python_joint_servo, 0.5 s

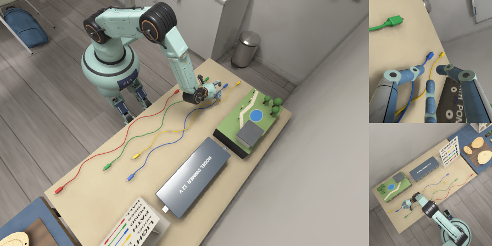R joints -9 52 97 -89 -57 81, 505 305 60, 9 87 -48, 84 19 51, 26, tips 0 -22 147, 18 10 146, -18 10 146. Torso joints 280. Base. Camera 760 -341 880, -26 37 -89, 74 67 6
arm.servo_j([-0.164, 0.907, 1.696, -1.550, -0.987, 1.415])
arm.gripper.move(0.026)
arm.move_thumb(0.000, -0.022, 0.147)
arm.move_index(0.018, 0.010, 0.146)
arm.move_middle(-0.018, 0.010, 0.146)
torso.move(0.280)
base.move(0.000, 0.000, 0.000)

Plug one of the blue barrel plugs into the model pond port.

arm.servo_j([-0.188, 0.959, 1.585, -1.667, -0.997, 1.588])
arm.move_thumb(0.000, -0.021, 0.147)
arm.move_index(0.018, 0.010, 0.147)
arm.move_middle(-0.018, 0.010, 0.147)
